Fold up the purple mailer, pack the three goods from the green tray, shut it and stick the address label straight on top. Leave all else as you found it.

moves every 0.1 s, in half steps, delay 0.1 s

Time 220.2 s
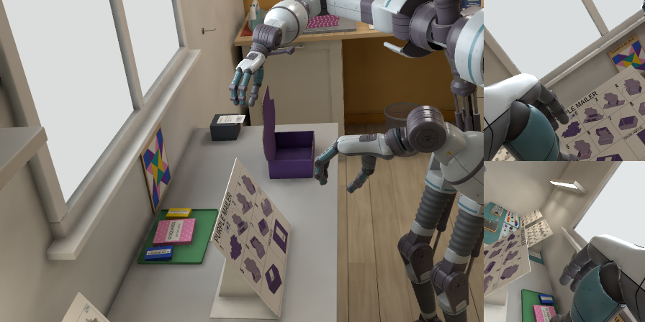C529 R480687693477591465451458424050t521523653i530593654m506593654e561645831 L536688554459591509588542480050t521477653i530407654m506407654e670718535

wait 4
Rt500498500i500503500m500501500
Rt500484501i500519498m500510500
Rt499461497i500543491m500531496
Rt499444485i499551484m500550487
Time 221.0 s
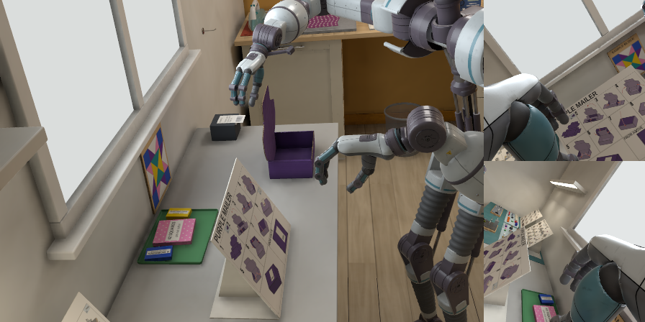C529 R480687693477591465451458424057t521520654i530598654m506595654e561645831 L536688554459591509588542480050t521477653i530407654m506407654e670718535

Rt498452481i499544481m500554479
Rt500469480
Rt501487488i500514490
Rm500506495
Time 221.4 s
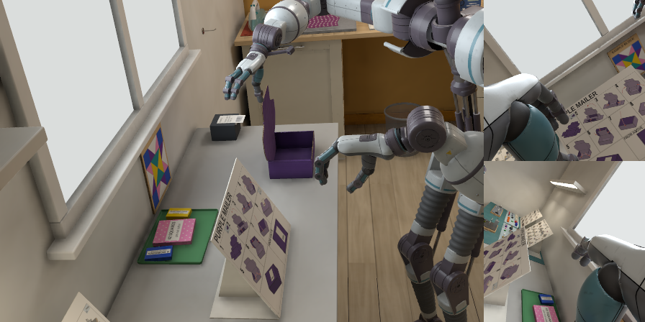C529 R480687693477591465451458424119t520461637i529653636m506654636e561645831 L536688554459591509588542480050t521477653i530407654m506407654e670718535

Rt501498497
hold
hold
R468514476508514496500t500503502i500497503m500498503
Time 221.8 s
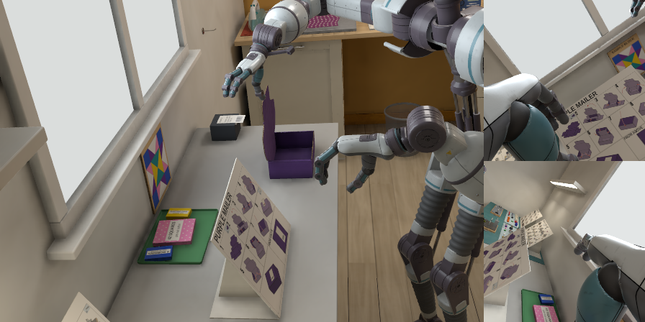C529 R480687693477591465451458424119t521456630i530660631m506660632e561645831 L536688554459591509588542480050t521477653i530407654m506407654e670718535

R437532452513530491500t500506505i500493506m500494506
R426556433515538491500t500509509i500490509m500491509
R433576428513540491500t500511510i500489510m500489510
R447586423513542489500t500512509i500489509m500489509
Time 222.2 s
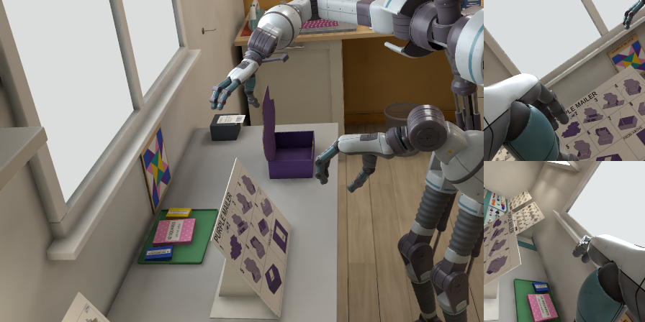C529 R470694686477594476436467431119t521461635i530654636m506655637e547648821 L536688554459591509588542480050t521477653i530407654m506407654e670718535

R457584419513546489500t500510506i500489508m500489508e395538384
R457580415511548487500t500507504i500494504m500494504e398538370
R450580413511548487500i500496503m500495503e407540362
R437578418509544487500t500502502e423542363
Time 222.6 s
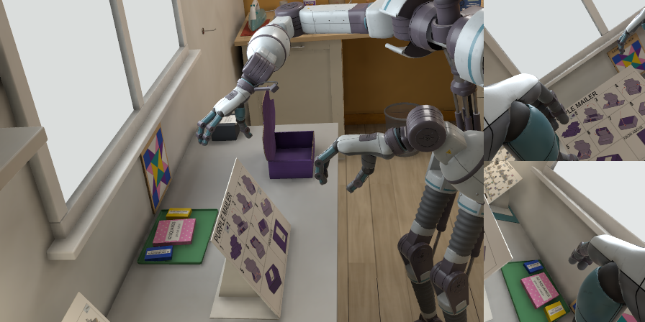C529 R461710672481598489417478449119t521473644i530642646m506643647e526656798 L536687554459591509589542480050t521477653i530407654m506407654e670718535

R425574425505540490500t500498500i500499500m500499500e438540370
R416572437503534492500t500497498i500495502m500497501e452536381
R411574448501528492500t500498498i500499500m500500501e463536388
R405568454500524494500t500502500i500501500m500501500e473532395
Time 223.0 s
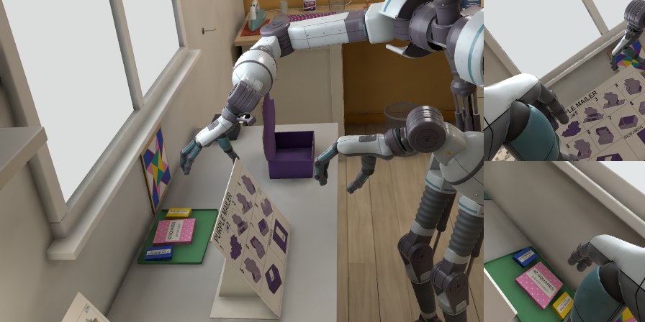C529 R445729654491600499403491479119t521474646i530639648m506639648e512664770 L536688554459591509589542480050t521477653i530407654m506407654e670718535

R405572458500522494500t500507503i500499501m500499500e479534395
R403574462500518496500t500502501i500501500m500501500e485536397
R406578466500516498500t500501500i500499500m500499500e489538394
R412586471500518498500t500499500i500502499m500501500e497540392
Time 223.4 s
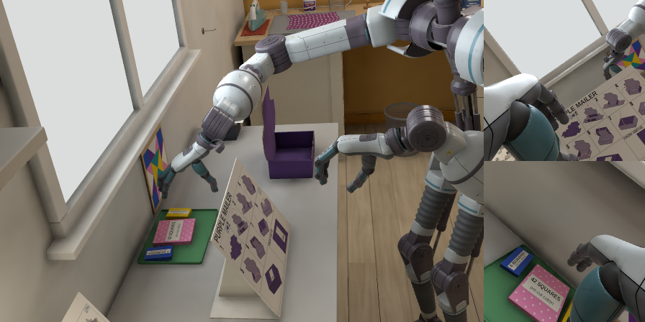C529 R425743645498600500400498495119t521478647i530638649m506639649e507671748 L536688554459591509589542480050t521477653i530407654m506407654e670718535

R424590477500516498500e503542394
R453562487500510500500
R482524497
hold
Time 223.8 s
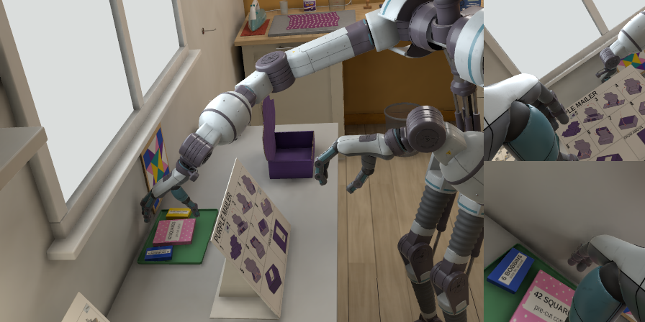C529 R410760640502600501400502505119t521477647i530639648m506640649e507678727 L536688553459591509589542480050t521477653i530407654m506407654e670718535

R502500502
hold
hold
R496502498
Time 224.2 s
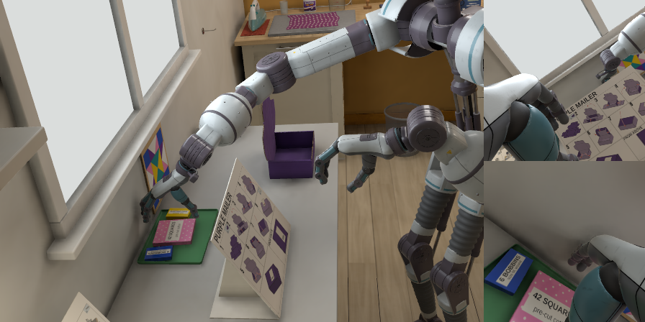C529 R410760641500600500400500505119t521477647i530640648m506640649e507678727 L536687554459591509588542480050t521477653i530407654m506407654e670718535

R496502496
R498502496
hold
hold
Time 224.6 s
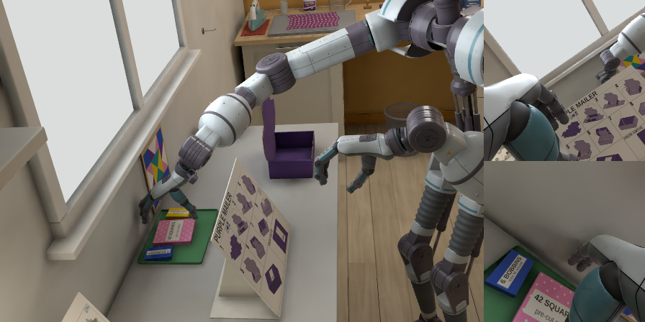C529 R409761640500600500400500505119t521477647i530640648m506640649e507679726 L536688554459591509588542480050t521477653i530407654m506407654e670718535

R520516507499500490500
R541532511499500482500
R541538511499498482500
R526530506499498488500
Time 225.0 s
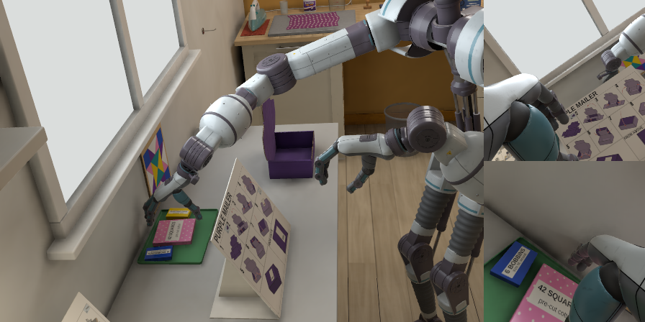C529 R412763641505600500400505505119t521477647i530640648m506640649e508680728 L536688554459591509588542480050t521477653i530407654m506407654e670718535

R512528505500500494500
R504526502
R500514500
R500510500500500498500
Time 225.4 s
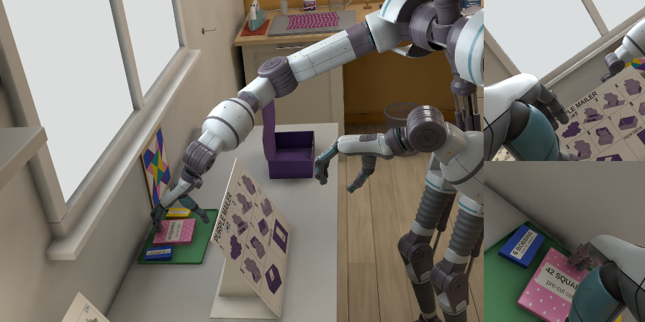C529 R418770642511599499401511505119t521477647i530640648m506640649e509683728 L536688554459591509588542480050t521477653i530407654m506407654e670718535

R500508500
hold
hold
Rm500500501
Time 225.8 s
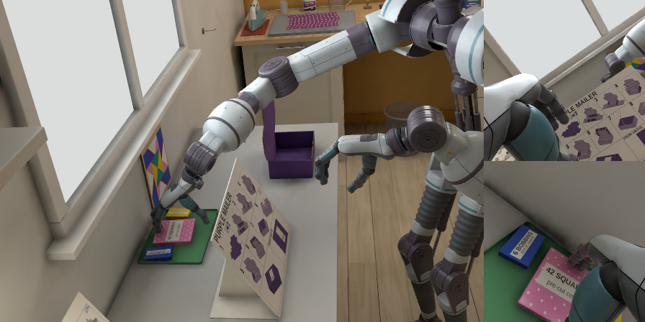C529 R418770642510599500401510505119t521477647i530640648m506640648e509683728 L537688554459591509588542480050t521477653i530407654m506407654e671718535

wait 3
R498506500m501500501
R500504500
R508506499
R514506499
R518506501
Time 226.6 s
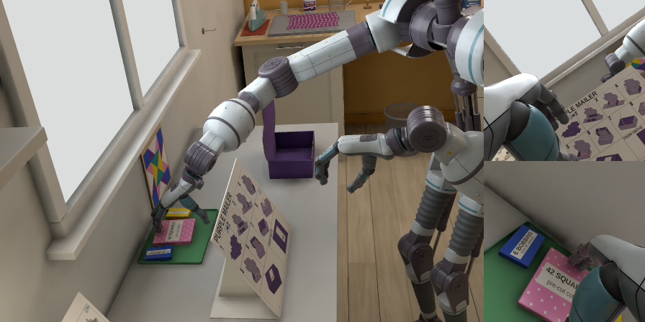C529 R418770642510599500401510505119t521477647i530640648m506641649e509683729 L536688554459591509588542480050t521477653i530407654m506407654e670718535

R518506499m500496502
R514506499m500495502
Rm500494502
Rm500493502
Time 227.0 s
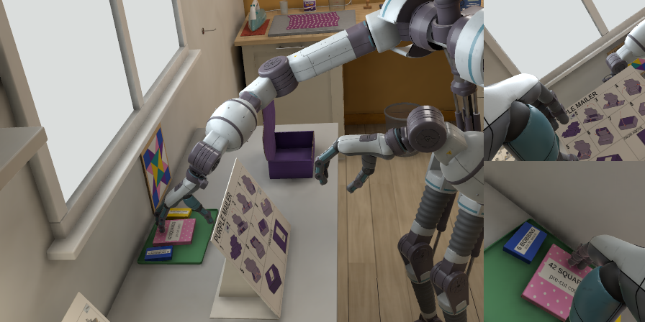C529 R421770642510599500401510505119t521477647i530640648m506644648e509684731 L536688554459591509588542480050t521477653i530407654m506407654e670718535

Rm500492502
R498498500500500500500
R496488500500500498500m500492502
R488476501498500500500m500495502
R468468504499498510500m500501500
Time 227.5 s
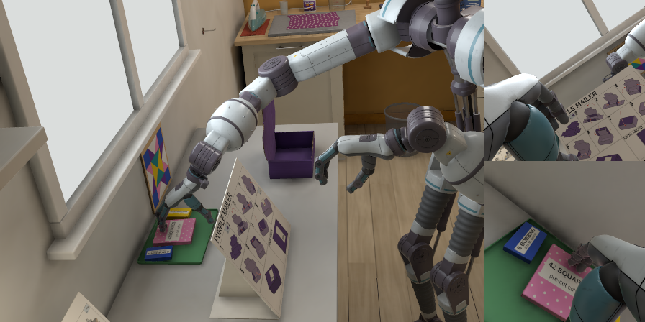C529 R421769642510600500401510505119t521477647i530640648m506637650e509684732 L536688554459591509588542480050t521477653i530407654m506407654e670718535

R454476507501498518500m500504499
R466488504501500514500
R488498501500500506500m500503499
hold
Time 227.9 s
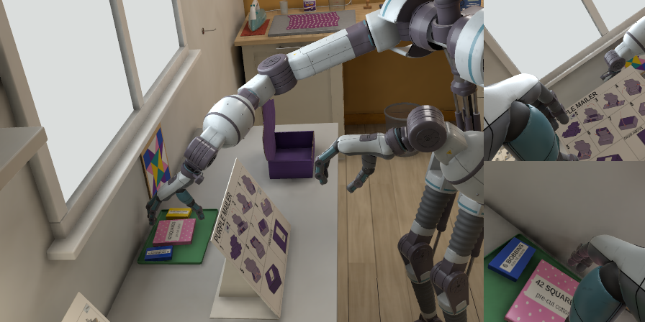C529 R413764643501600500400501504119t521477647i530640648m506638650e508682731 L536687554459591509588542480050t521477653i530407654m506407654e670718535

hold
R500500500
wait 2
R502500502
hold
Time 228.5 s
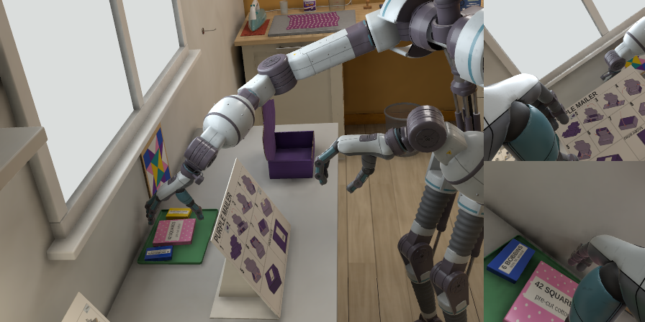C529 R413764643501600500400501504119t521477647i530640648m506640649e508682732 L536688554459591509588542480050t521477653i530407654m506407654e670718535

R500500502
hold
hold
R486522499
R476540500
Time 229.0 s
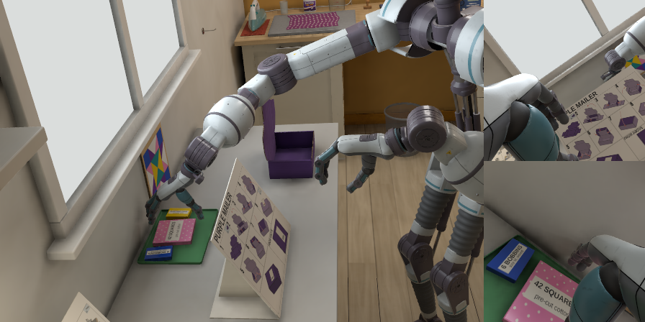C529 R413764644501600500400501504119t521477647i530640648m506640649e508682732 L536688554459591509588542480050t521477653i530407654m506407654e670718535

R482550499
R492540499e505512482
R502530500
R506520502
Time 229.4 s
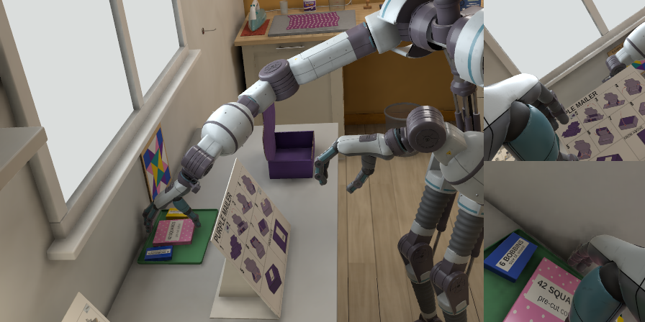C529 R410771643501600500400501504119t521477647i530640648m506640649e509685726 L536688554459591509588542480050t521477653i530407654m506407654e670718535

R510516501
R514514499
R514518499m499496501
R510518501m499493502
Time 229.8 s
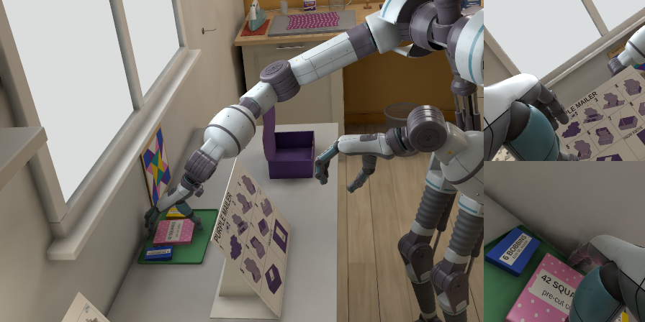C529 R411775643500600500400500504119t521477647i530640648m506644648e510686727 L537687554459591509588542480050t521477653i530407654m506407654e670718535

R508516501m499491503
Rm500488504
Rm500486504
Ri500499500m500490502
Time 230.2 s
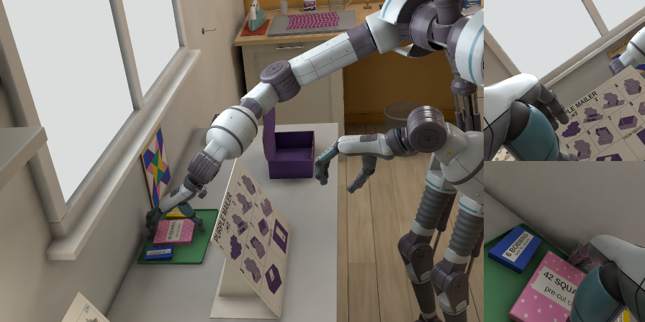C529 R412776643497600500400497504119t521477647i530640648m506648646e510687728 L537688554459591509588542480050t521477653i530407654m506407654e671718535

Rt500504501i500497501m500492502
Rt500511503i500493502m500491502
R504508500t500518505i500489504m500488504
Rt500518505i500489504m500487504
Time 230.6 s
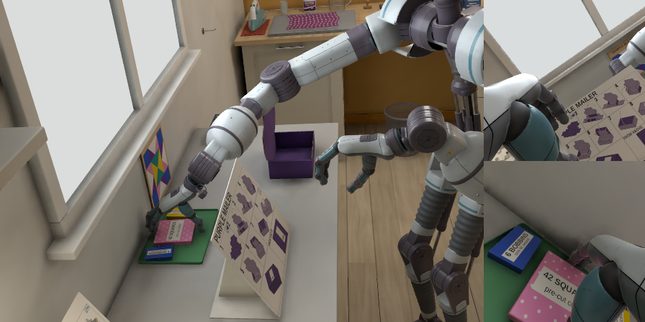C529 R412776643498600500400497504119t521479647i530637648m506647645e510687728 L536688554459591509588542480050t521477653i530407654m506407654e670718535

hold
Rt501512503
Ri500495501
Ri500494502m500487504
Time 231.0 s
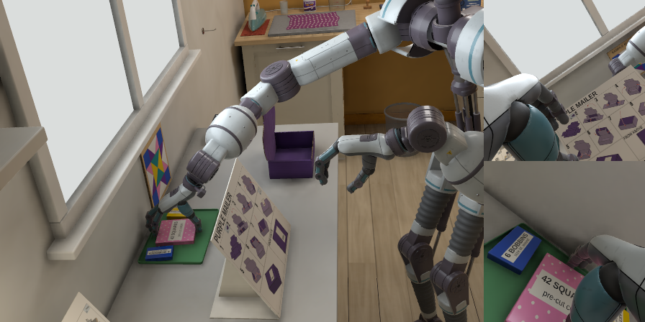C529 R412775643499600500400499504119t521487650i530631651m506647645e510687727 L536688554459591509588542480050t521477653i530407654m506407654e670718535

Rt500511502i500493502m500486504
hold
hold
hold
